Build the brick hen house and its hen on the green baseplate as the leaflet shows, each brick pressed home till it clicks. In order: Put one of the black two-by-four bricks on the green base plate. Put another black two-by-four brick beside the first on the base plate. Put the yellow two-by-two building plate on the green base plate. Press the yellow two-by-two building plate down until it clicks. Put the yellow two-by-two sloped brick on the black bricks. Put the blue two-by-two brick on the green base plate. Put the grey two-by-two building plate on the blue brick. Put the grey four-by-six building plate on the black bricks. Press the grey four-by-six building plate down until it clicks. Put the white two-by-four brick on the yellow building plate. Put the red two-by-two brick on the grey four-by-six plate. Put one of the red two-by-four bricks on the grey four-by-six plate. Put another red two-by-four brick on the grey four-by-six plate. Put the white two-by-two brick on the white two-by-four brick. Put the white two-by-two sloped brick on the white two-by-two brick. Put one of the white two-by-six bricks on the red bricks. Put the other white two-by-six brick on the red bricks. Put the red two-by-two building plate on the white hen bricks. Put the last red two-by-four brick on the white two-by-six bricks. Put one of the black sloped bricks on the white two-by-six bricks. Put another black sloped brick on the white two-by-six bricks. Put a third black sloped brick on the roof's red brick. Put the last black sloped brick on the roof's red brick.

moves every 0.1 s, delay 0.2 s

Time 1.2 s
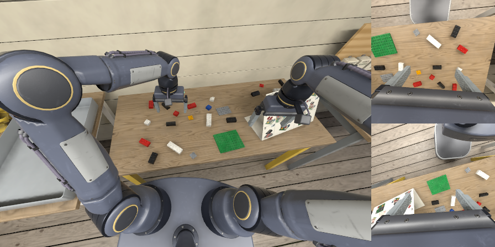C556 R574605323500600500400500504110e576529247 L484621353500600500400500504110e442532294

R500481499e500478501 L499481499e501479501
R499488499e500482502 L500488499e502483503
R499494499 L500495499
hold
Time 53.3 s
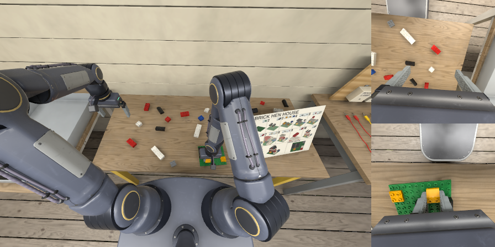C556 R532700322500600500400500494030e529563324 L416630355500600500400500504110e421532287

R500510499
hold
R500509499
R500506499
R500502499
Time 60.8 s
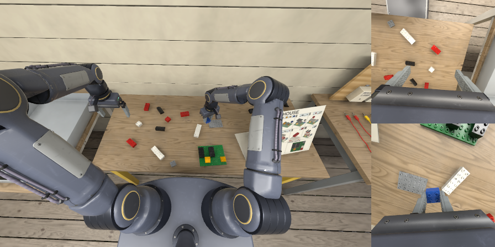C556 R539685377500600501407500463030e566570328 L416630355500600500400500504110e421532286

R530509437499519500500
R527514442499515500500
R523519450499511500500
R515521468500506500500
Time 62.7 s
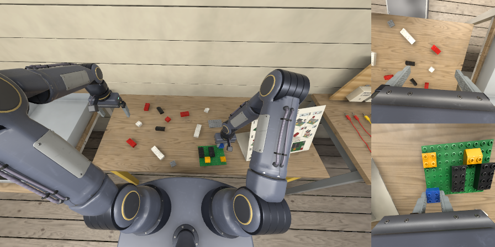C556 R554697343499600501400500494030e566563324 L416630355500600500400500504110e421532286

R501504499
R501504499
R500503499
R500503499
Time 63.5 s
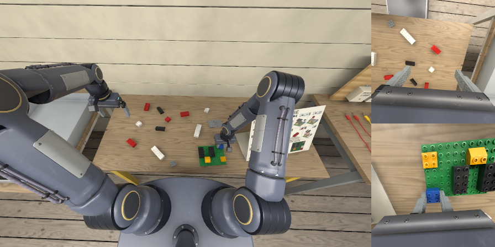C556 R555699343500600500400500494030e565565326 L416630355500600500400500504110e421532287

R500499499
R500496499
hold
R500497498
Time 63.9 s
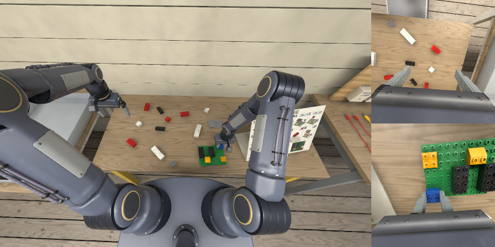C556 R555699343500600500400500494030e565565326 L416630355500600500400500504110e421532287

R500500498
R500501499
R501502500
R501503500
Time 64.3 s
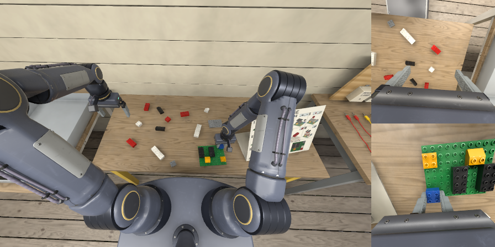C556 R554699343500600500400500494030e565564325 L416630355500600500400500504110e421532286

R500503499
R500503499
hold
hold
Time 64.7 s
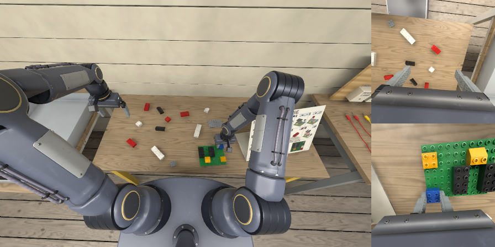C556 R555700343500600500400500494030e565565326 L416630355500600500400500504110e421532287

R500506499
R500509499
R500510499
R500510499
hold
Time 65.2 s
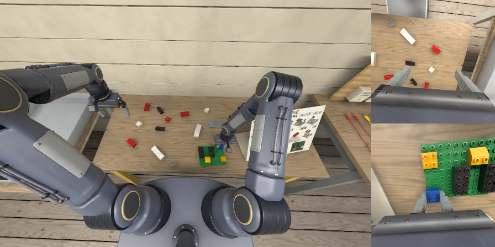C556 R555700343500600500400500494030e565566327 L416630355500600500400500504110e421532287

R500509499
R500506499
R500502499
hold
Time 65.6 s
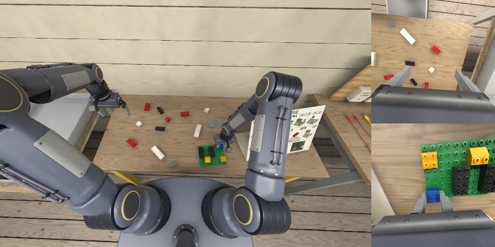C556 R555700343500600500400500494030e565566327 L416630355500600500400500504110e421532287

R500501498
hold
hold
hold
R500501499500500500511
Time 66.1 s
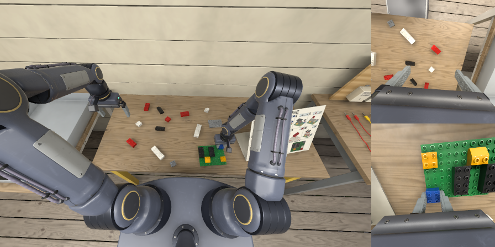C556 R555700343500600500400500494030e565566326 L416630355500600500400500504110e421532286

hold
hold
hold
hold
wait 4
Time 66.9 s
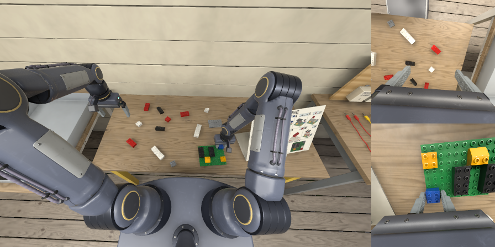C556 R554701343500600500400500494041e564566327 L416630355500600500400500504110e421532286

hold
R501491499500500500509
R499482498500501500500
R490475495500502500500
R477473491500505500500
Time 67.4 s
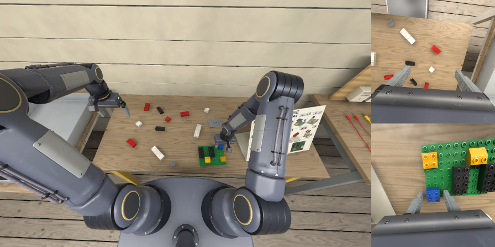C556 R554697343500600500400500495050e565563324 L416630355500600500400500504110e421532286

R459480485500515500500
R445488480500524500500
R439496477500530500500
R436500476500534500500
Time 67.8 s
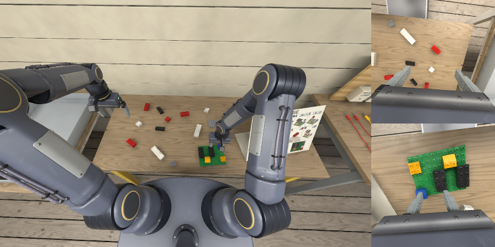C556 R539689338500600500401500514050e551555321 L416630355500600500400500504110e421532286

R438503476500535500500
R436503477500535501500
R436503477500535501500e444505478
R439503477500533501500
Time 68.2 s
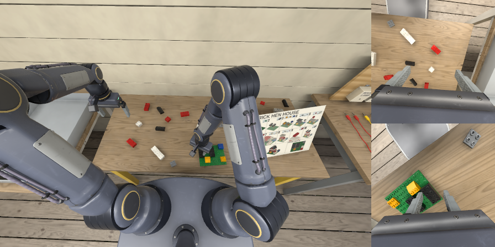C556 R515690329501600500417500555050e528554317 L416630355500600500400500504110e421532286

R439503477500530501500
R446502479500523500500
R458502484500513500500
R474501490500505501500
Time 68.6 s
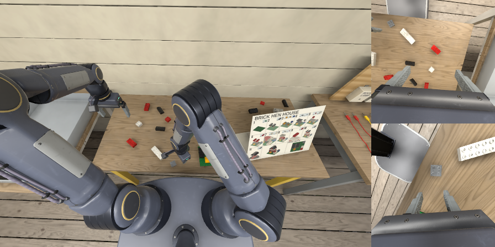C556 R487691320501600500452500588050e500557302 L416630355500600500400500504110e421532287

R488500495
hold
hold
hold
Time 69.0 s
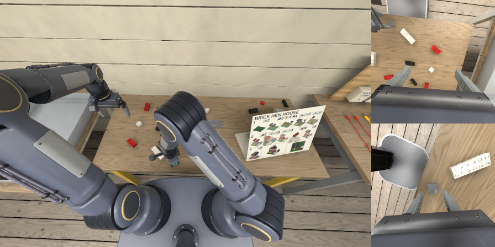C556 R480692317500600500456500590050e496559299 L416630355500600500400500504110e421532287

hold
hold
R502500499
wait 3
R501511500
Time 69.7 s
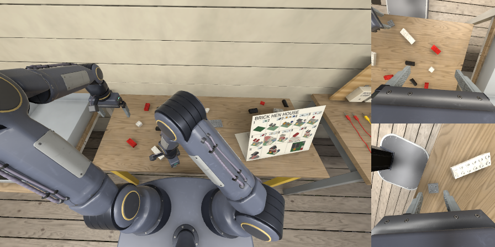C556 R480692317500600500456500590050e496559299 L416630355500600500400500504110e421532287

R501521500500501500500
R501524500
R501519500
R501514499
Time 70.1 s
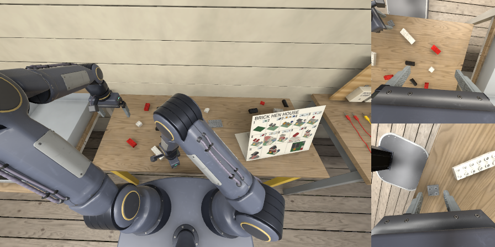C556 R480699318500600500457500590050e493564302 L416630355500600500400500504110e422532287

R501510499
hold
hold
hold
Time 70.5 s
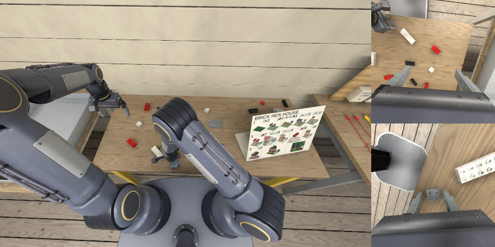C556 R480703318500600500457500590050e492568303 L416630355500600500400500504110e422532287

R500499499500500500460
R500500499500500500460
R501500500500500500460
hold
R501499500500500500460
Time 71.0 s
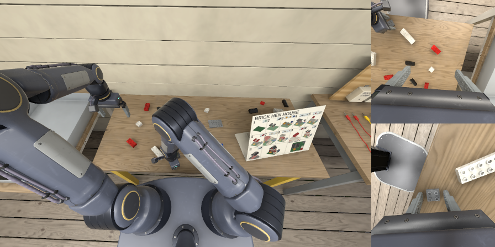C556 R480703318500600500457500590050e492569304 L416630355500600500400500504110e421532287

R500499499500500500469
hold
hold
hold
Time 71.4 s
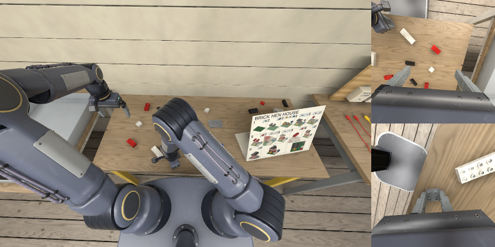C556 R480703318500600500457500590031e492569304 L416630355500600500400500504110e421532287

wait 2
R502491499
R506482501500499500500
R521475506500494500500
R538474513500488500500
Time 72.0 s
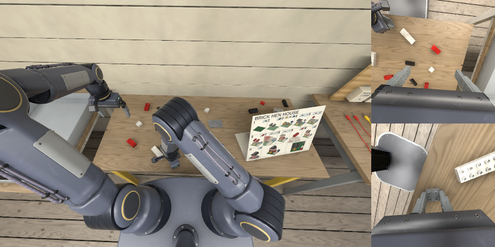C556 R481700318500600500456500590031e494565303 L416630355500600500400500504110e422532287

R553478518500479500500
R561484521500471500500
R564488522500467500500
R563491521500467500500
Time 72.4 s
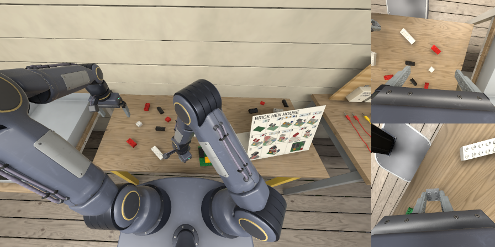C556 R501691325500600500432500574031e512556311 L416630355500600500400500504110e421532287

R565492521501465499500e567494520
R564493521501466499500e569497515
R565494523500465500500e573500510
R564497523500467500500e572504505
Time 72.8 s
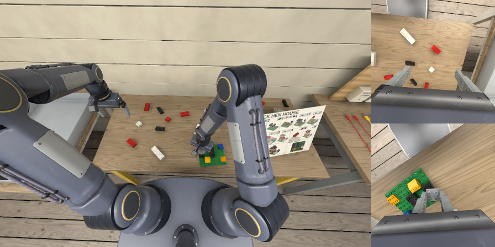C556 R527688333500600500406500533031e540553319 L416630355500600500400500504110e421532287

R560503521500475500500
R550509517500484500500
R530514509500492500500
R512516503
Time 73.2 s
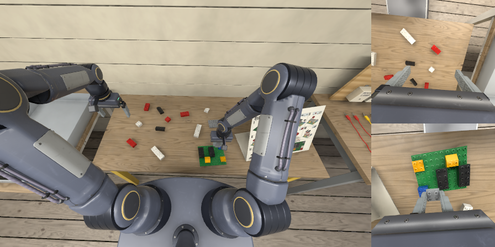C556 R549688341499600500400499499031e562555319 L416630355500600500400500504110e421532287

R503511500
R500503500501500499500
hold
hold
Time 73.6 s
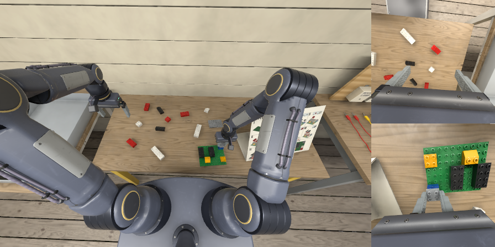C556 R555693343500600500400500494031e568560322 L416630355500600500400500504110e421532286

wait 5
R500502499
R500504499
R500505499
R500504499
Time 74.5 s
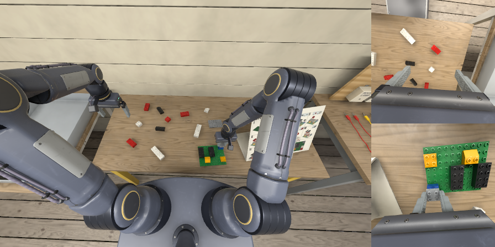C556 R555694343500600500400500494031e567561323 L416630355500600500400500504110e421532287

R500504499
R500503499
R500503499
R500503499
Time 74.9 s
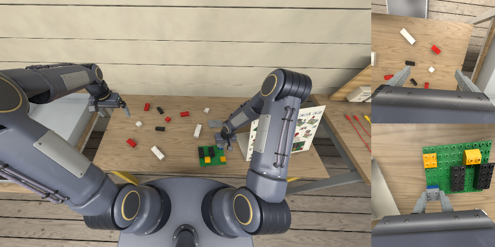C556 R554696343500600500400500494031e566562324 L416630355500600500400500504110e421532287

R500502499
hold
hold
R500506499
R500509499
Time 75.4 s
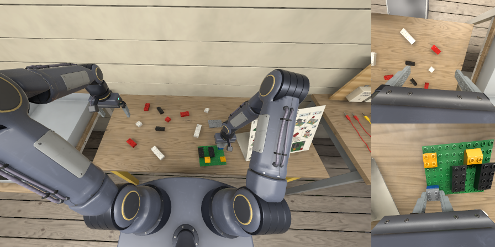C556 R554696343500600500400500494031e566563324 L416630355500600500400500504110e421532287

R500510499
R500510499
hold
R500509499
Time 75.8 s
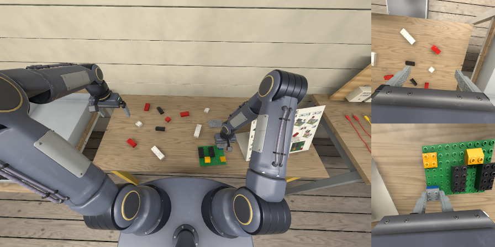C556 R555697344500600500400500494031e566563325 L416630355500600500400500504110e421532287

R500506499
R500502499
R500501499
hold
hold
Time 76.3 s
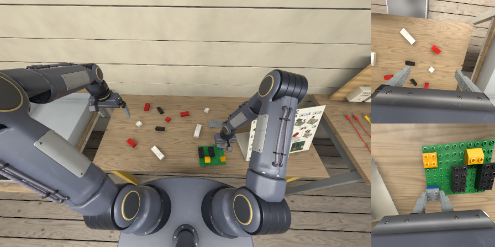C556 R555697343500600500400500494031e566563325 L416630355500600500400500504110e421532287

hold
R500501499500500501510
hold
hold
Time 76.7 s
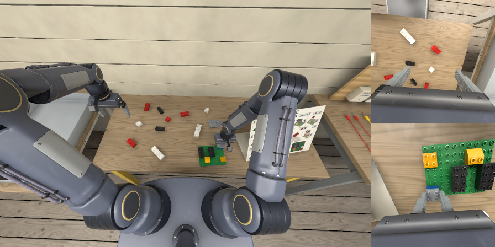C556 R555697343500600500400500494031e566563325 L416630355500600500400500504110e421532287

hold
hold
R500500498500500500500
hold
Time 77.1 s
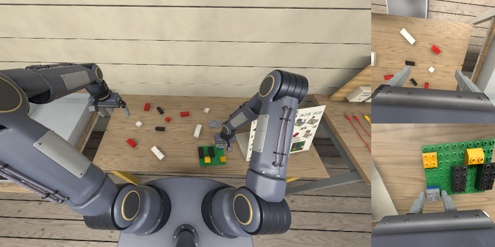C556 R554698343500600500400500494041e566563325 L416630355500600500400500504110e421532286

hold
hold
R500491500500500500540
R500483501500500500540
R500476508500500500540
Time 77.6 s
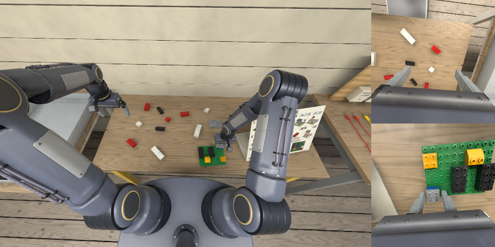C556 R554698343500600500400500494041e566563324 L416630355500600500400500504110e421532286

R500474518500500500540
R499481537500500500540
R498494551500499500531
R497504560
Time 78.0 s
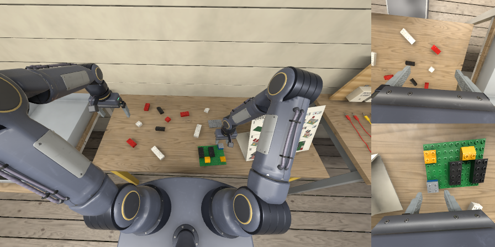C556 R554688349500600500400500494068e571558320 L416630355500600500400500504110e421532287

R497508562
R498509558
R498508554
R498506540
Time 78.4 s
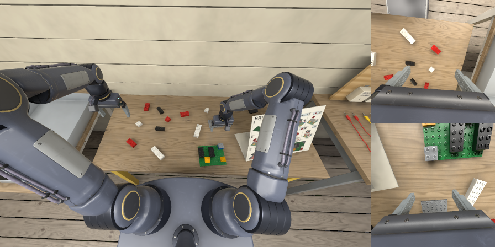C556 R554689373500600499400500493091e571572328 L416630355500600500400500504110e421532286

R500504524
R500501512
hold
hold
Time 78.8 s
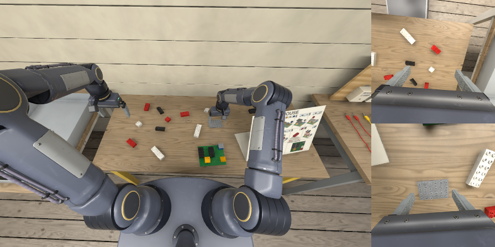C556 R553692388500600500400500493091e569581332 L416630354500600500400500504110e421532286

hold
R500505499500500500518
R500511498
R500514498
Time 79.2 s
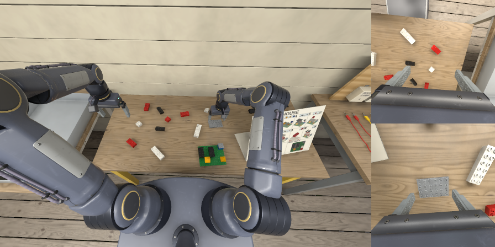C556 R553692389500600500400500493091e569581332 L416630355500600500400500504110e421532286

R500514499
R500515499
R500516499
R500513499
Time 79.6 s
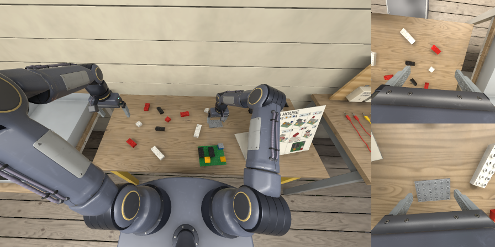C556 R553699389500600500400500494109e568586334 L416630355500600500400500504110e421532286

R500509499
R500505499
hold
hold
